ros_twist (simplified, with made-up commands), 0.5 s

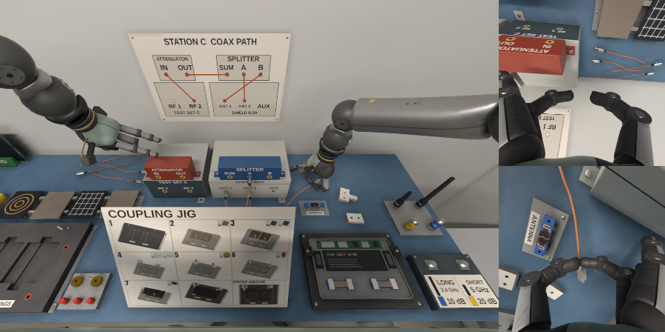R 569 -229 46, 0 8 -100, 86 51 4, 0, tips 0 -11 128, 23 90 138, 0 5 130, -23 93 137. L 562 373 236, 37 0 -93, 0 100 0, 22, tips 0 21 129, 23 -101 131, 0 -19 130, -23 -102 129. Base. Head 0 49. Camera 134 1 649, 66 0 -75, 0 -100 0

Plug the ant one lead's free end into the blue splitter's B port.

right_twist: {linear: {x: 0.003, y: 0.051, z: 0.239}, angular: {x: -0.13, y: -0.10, z: 0.57}}
right_gripper: {position: 0.000}
right_thumb: {thumb_x: 0.000, thumb_y: 0.005, thumb_z: -0.002}
right_index: {index_x: 0.000, index_y: 0.001, index_z: -0.003}
right_middle: {middle_x: 0.000, middle_y: -0.006, middle_z: -0.004}
right_ring: {ring_x: 0.000, ring_y: -0.008, ring_z: 0.005}
left_twist: {linear: {x: -0.001, y: 0.000, z: 0.001}, angular: {x: 0.00, y: 0.00, z: 0.00}}
left_gripper: {position: 0.022}
left_thumb: {thumb_x: 0.000, thumb_y: 0.000, thumb_z: 0.000}
left_index: {index_x: 0.000, index_y: 0.000, index_z: 0.000}
left_middle: {middle_x: 0.000, middle_y: 0.000, middle_z: 0.000}
left_ring: {ring_x: 0.000, ring_y: 0.000, ring_z: 0.000}
cmd_vel: {linear: {x: 0.000, y: 0.000}, angular: {z: 0.000}}
head: {pan: 0.00, tilt: 0.00}
